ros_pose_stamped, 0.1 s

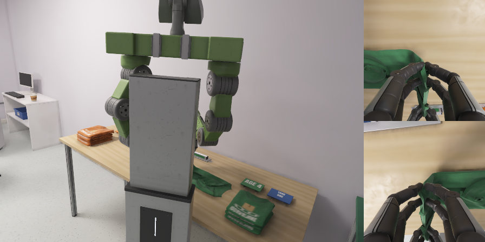R 449 -23 118, -6 3 -100, -49 -87 0, 0, tips 19 -9 147, 18 7 147, -18 8 147, -18 -10 148. L 331 44 118, 6 -4 -100, 50 87 0, 0, tips 19 5 146, 18 -5 147, -18 -10 146, -18 7 147. Base. Camera -883 -222 733, 94 19 -29, 21 -98 6
right_pose: {position: {x: 0.4489, y: -0.0232, z: 0.1180}, orientation: {x: -0.966, y: 0.255, z: 0.033, w: 0.007}}
right_gripper: {position: 0.0002}
right_thumb: {thumb_x: 0.0188, thumb_y: -0.0088, thumb_z: 0.1474}
right_index: {index_x: 0.0184, index_y: 0.0074, index_z: 0.1470}
right_middle: {middle_x: -0.0184, middle_y: 0.0077, middle_z: 0.1471}
right_ring: {ring_x: -0.0184, ring_y: -0.0096, ring_z: 0.1477}
left_pose: {position: {x: 0.3305, y: 0.0438, z: 0.1180}, orientation: {x: 0.257, y: 0.966, z: -0.010, w: 0.033}}
left_gripper: {position: 0.0000}
left_thumb: {thumb_x: 0.0188, thumb_y: 0.0052, thumb_z: 0.1463}
left_index: {index_x: 0.0184, index_y: -0.0050, index_z: 0.1469}
left_middle: {middle_x: -0.0184, middle_y: -0.0095, middle_z: 0.1461}
left_ring: {ring_x: -0.0184, ring_y: 0.0075, ring_z: 0.1465}
base: {forward: 0.0000, left: 0.0000, turn_left: 0.000}

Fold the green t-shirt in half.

right_pose: {position: {x: 0.4490, y: -0.0226, z: 0.1180}, orientation: {x: -0.966, y: 0.255, z: 0.033, w: 0.007}}
right_gripper: {position: 0.0000}
right_thumb: {thumb_x: 0.0188, thumb_y: 0.0186, thumb_z: 0.1310}
right_index: {index_x: 0.0184, index_y: -0.0299, index_z: 0.1218}
right_middle: {middle_x: -0.0184, middle_y: -0.0311, middle_z: 0.1213}
right_ring: {ring_x: -0.0184, ring_y: 0.0304, ring_z: 0.1213}
left_pose: {position: {x: 0.3305, y: 0.0444, z: 0.1179}, orientation: {x: 0.257, y: 0.966, z: -0.010, w: 0.034}}
left_thumb: {thumb_x: 0.0187, thumb_y: -0.0207, thumb_z: 0.1299}
left_index: {index_x: 0.0184, index_y: 0.0324, index_z: 0.1199}
left_middle: {middle_x: -0.0184, middle_y: 0.0259, middle_z: 0.1227}
left_ring: {ring_x: -0.0184, ring_y: -0.0291, ring_z: 0.1221}
base: {forward: -0.0003, left: -0.0013, turn_left: 0.000}
